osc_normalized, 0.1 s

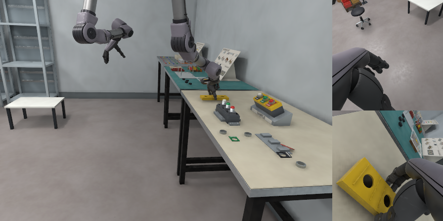R 503 -274 823, 21 -27 -94, 78 63 0, 51, tips 14 14 125, 24 80 125, 5 81 125, -12 41 58, -27 38 53. L 251 345 1023, 40 -8 -92, 49 -82 28, 96, tips 15 12 123, 26 -105 124, 5 -106 125, -16 -106 122, -40 -102 103. Base. Camera -839 -770 1211, 79 51 -34, 55 -83 4

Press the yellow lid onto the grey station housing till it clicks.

[-0.030, -0.022, 0.072, 0.012, 0.013, 0.042, 0.23, 0.000, 0.000, 0.000, 0.000, 0.000, 0.000, 0.000, 0.000, 0.000, 0.000, 0.000, 0.000, 0.000, 0.000, 0.000, 0.000, 0.000, 0.000, 0.000, 0.000, 0.000, -1.00, 0.000, 0.000, 0.000, 0.000, 0.000, 0.000, 0.000, 0.000, 0.000, 0.000, 0.000, 0.000, 0.000, 0.000, 0.000, 0.000, 0.000, 0.000]
